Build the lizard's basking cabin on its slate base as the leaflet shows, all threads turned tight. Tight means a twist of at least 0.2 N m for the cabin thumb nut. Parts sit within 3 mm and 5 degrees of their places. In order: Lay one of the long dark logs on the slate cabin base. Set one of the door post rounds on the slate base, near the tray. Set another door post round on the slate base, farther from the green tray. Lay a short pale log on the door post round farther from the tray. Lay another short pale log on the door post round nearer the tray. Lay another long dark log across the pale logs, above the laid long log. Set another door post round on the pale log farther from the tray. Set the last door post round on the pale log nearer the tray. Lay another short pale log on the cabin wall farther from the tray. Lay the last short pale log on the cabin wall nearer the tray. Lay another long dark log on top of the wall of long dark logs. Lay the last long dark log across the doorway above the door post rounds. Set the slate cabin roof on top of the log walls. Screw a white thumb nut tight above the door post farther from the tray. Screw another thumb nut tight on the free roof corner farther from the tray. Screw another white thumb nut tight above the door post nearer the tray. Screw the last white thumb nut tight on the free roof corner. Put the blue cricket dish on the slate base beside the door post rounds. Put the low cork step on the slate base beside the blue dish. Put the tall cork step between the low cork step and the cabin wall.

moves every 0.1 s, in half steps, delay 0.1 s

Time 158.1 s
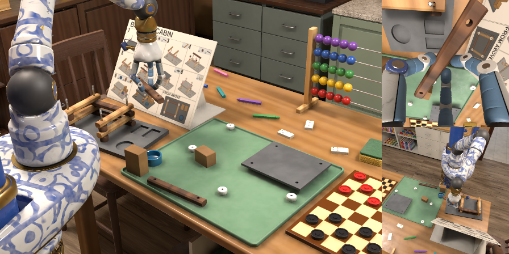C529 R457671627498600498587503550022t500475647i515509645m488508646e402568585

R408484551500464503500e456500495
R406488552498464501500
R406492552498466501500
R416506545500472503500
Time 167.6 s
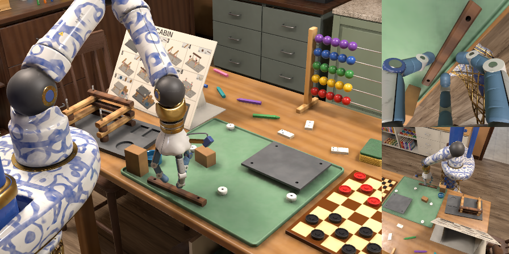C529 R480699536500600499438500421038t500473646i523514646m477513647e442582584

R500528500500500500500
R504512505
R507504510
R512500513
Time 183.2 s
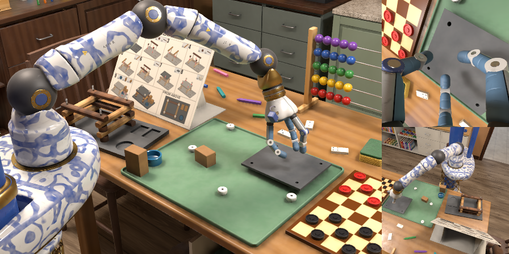C529 R562691554532588465439548564044t500470647i526515646m474515646e469601568

hold
hold
hold
R500500500
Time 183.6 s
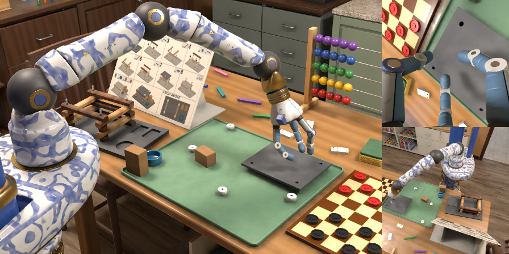C529 R565691553535588467436548560044t500470647i526515646m474515646e470601567

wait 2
Rt500496501i504502502m496503502
Rt500476503i521513504m478513504
Rt500449497i544525498m456525498
Rt500434483i558533485m442533485
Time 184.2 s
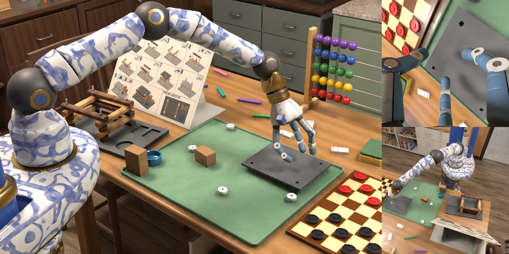C529 R565691553535588467436548560073t500454650i538522650m462522650e470601567

Rt500448478i549529478m451528478
Rt500471482
hold
Ri504502496
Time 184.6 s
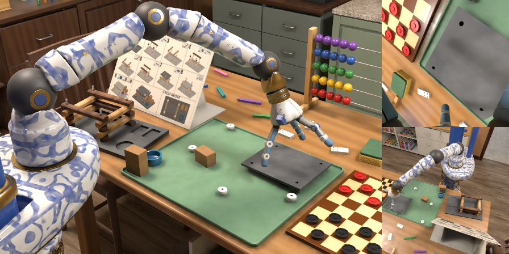C529 R565691553535588467436548560142t500397634i594555630m406554630e470601567

Rt500494494
Rt500498498
hold
R500510500
R500532500
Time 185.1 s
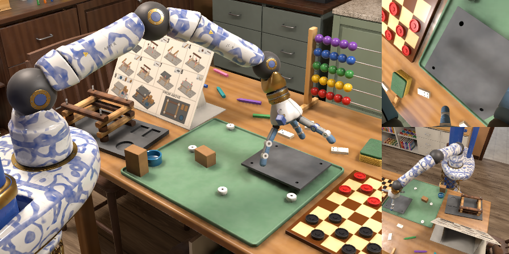C529 R565691553535588467436548560142t500391627i595555629m406554630e470601567

R500548500
R500556500e507540510
R500548500
R500534500
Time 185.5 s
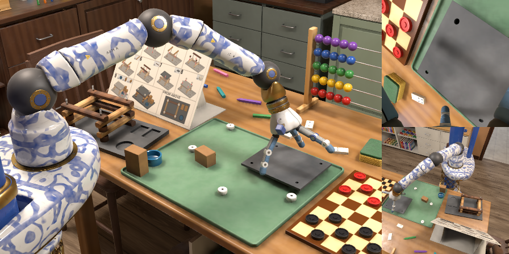C529 R565700553535588467436548560142t500391627i594555629m406554630e471607568

R500520500
hold
Rm498502498
hold
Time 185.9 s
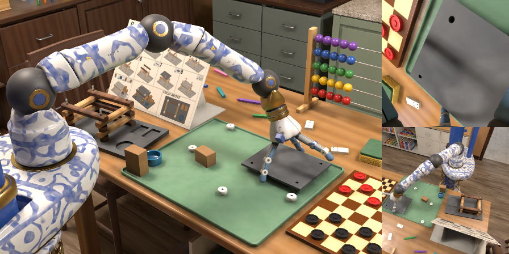C529 R565704553536588468436548560142t500391627i594555629m406553630e472609568

hold
Rt500507505i498499503m502500502
Rt500532521i482491515m516491514
Rt500565529i449474527m549472526
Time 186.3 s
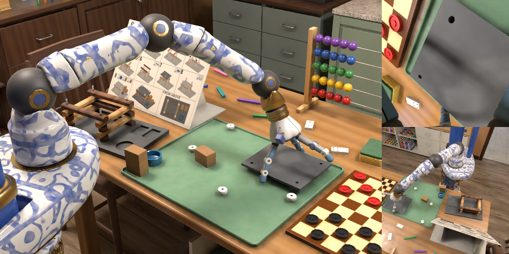C529 R565704553536588469436547561142t500395631i594554630m406553631e472609567

Rt500591518i430464526m568461526
Rt500601490i429463522m571463521
Rt500576476i433472517m568469518
R504522492t500541479i432480513m567481514
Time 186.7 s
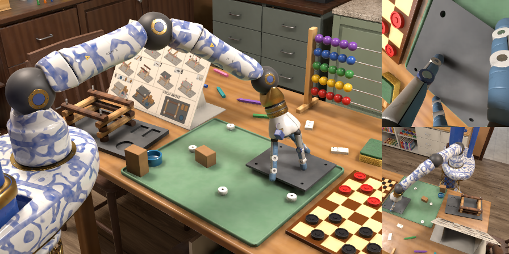C529 R564702555535588469436547560104t500503650i583526645m414524644e472608568

Rt500508495i447485511m560488512
Rt500497501i446490507m549492506
Rt500486507i438488492m561486492
Rt500482507i436488472m565488471
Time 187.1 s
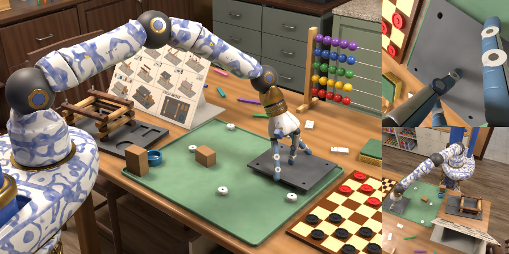C529 R564701554536588470436547561108t500522639i579518647m419519646e471607568

Rt500482507i438489465m565489464
Rt500485508i441491468m560487471
Rt500488508i444493467m561487470
Rt500487509i442492463m564488463
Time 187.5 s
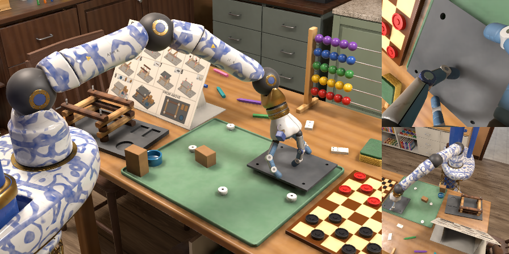C529 R565703554536588469436548560101t500517635i573518636m420522636e472608567

Rt500484511i440492463m567488460
R498516497t500476515i441492461m569489462
R498510497i438493462m572489458
R498504497t500477513i437493461m573489456
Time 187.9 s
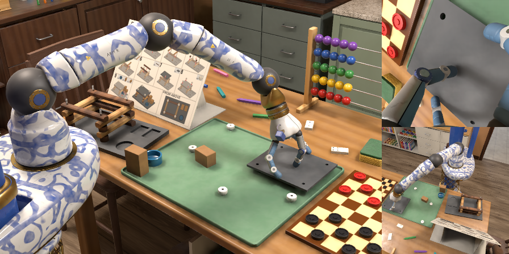C529 R565703554536588469436548560098t500512638i573518636m420522636e472608568

R498500497t500476513i435493460m573489460
R498492497t500477511i432494455m575488457
R499486498t500490504i430494454m578490454
R500472500t500508497m578490456
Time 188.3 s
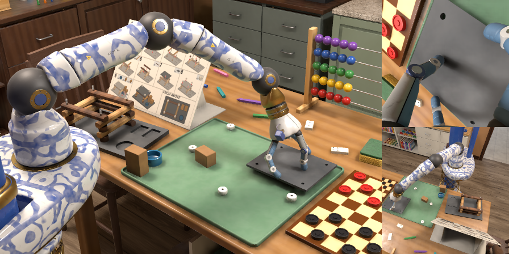C529 R565702553536588468436548560098t500487652i573518636m420522636e471608568

R498458501t500510497i428494452m580490451
R483448507t500509496i427495453m581491454
R460446520t500509495m579491454
R433450534i426495455m580491455
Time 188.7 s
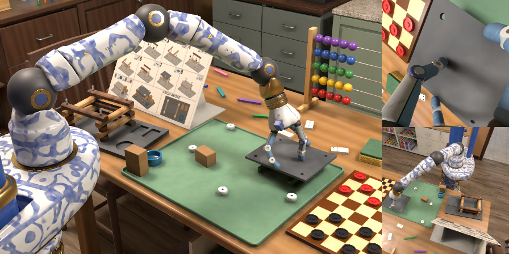C529 R563694554536587467436549560093t500496649i573518636m420522636e469603568

R413460544500498500500t500503498i429495453m580491454
R404470549t500501500i427495455m580491452
R401476551501498502500i428495455m581491454e421444541
R401478551501498502500t500499501m581491455
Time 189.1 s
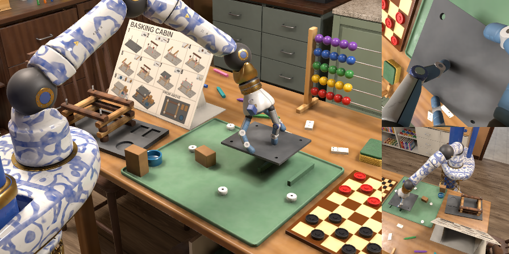C529 R545687563537587468436549559090t500500646i573518636m420522636e456588576

R400480549501498502500t500499501i427495451m581491454
R398480551500498503500t500500501m580491455
R398480551500498503500i428495452m580491452
R400480549501498502500t500501500m580491451
